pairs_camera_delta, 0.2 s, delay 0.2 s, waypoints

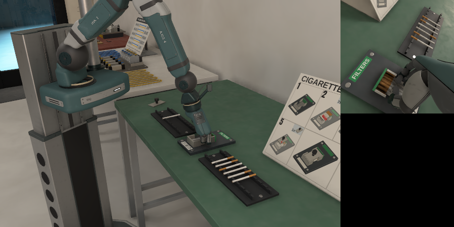R 123 91 1228, 8 57 82, 34 76 -56, 3, tips 17 33 106, 18 58 108, 7 43 68. Base. Camera 590, -6 -92 -38

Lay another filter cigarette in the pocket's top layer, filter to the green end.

position x=+0 y=-4 z=-2 rotation rx=-0.3 ry=-0.4 rz=-0.1 grip=-1 thumb thumb_x=+0 thumb_y=-1 thumb_z=+1 index index_x=+0 index_y=+0 index_z=+0 middle middle_x=+0 middle_y=+0 middle_z=+1 | base forward=+1 left=+0 turn_left=+0.0
